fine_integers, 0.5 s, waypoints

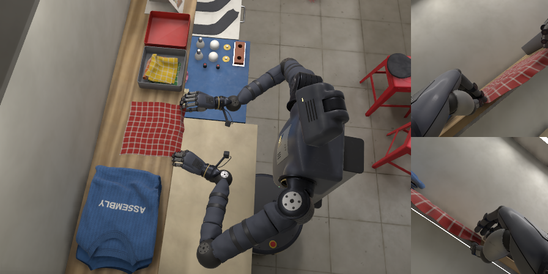R 538 -185 409, 86 21 -47, 45 13 89, 23, tips 15 28 124, 21 65 125, 4 67 125, -13 64 122, -28 67 110. L 518 45 418, 76 -20 -61, -59 18 -79, 0, tips 11 -47 123, 21 -48 125, 4 -53 127, -12 -47 121, -27 -49 109. Base. Camera 326 516 1784, 6 -39 -92, -98 -19 1
53796,-18490,40902,13651,17811,10549,2260,1531,2844,12362,2086,6523,12513,406,6684,12504,-1276,6431,12176,-2789,6662,10965,51824,4470,41769,-14493,19336,-9263,0,1077,-4722,12289,2103,-4836,12497,363,-5330,12745,-1196,-4702,12093,-2711,-4895,10920,0,0,0

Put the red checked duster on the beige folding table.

53500,-18460,41631,13824,18020,10348,963,1541,3495,12441,2087,5699,12523,407,5806,12512,-1276,5654,12177,-2797,5728,10964,51914,4490,41552,-14525,19365,-9235,0,1677,-5890,11795,2003,-3913,12086,463,-4530,12345,-1196,-4711,12093,-2705,-4890,10920,-8,0,2
